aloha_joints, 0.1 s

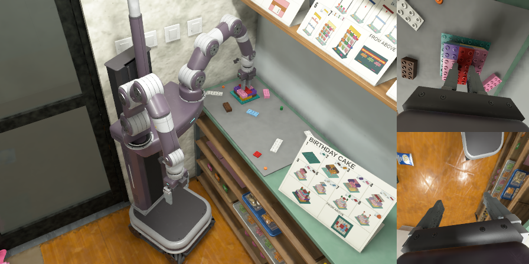R joints 14 9 30 122 0 19 -14, 325 -256 965, 0 0 -100, 0 100 0, 94. L joints 81 38 26 89 0 26 -105, 123 594 892, 0 2 -100, 40 92 2, 25. Torso joints 752. Base. Camera 977 -924 2231, -44 56 -70, 79 61 -2
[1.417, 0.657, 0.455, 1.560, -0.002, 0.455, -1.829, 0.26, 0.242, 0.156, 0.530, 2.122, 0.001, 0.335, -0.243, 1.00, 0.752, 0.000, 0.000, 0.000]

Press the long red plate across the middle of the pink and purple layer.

[1.416, 0.695, 0.463, 1.538, -0.005, 0.438, -1.828, 0.15, 0.234, 0.152, 0.527, 2.124, -0.005, 0.339, -0.229, 1.00, 0.751, 0.000, 0.000, 0.000]
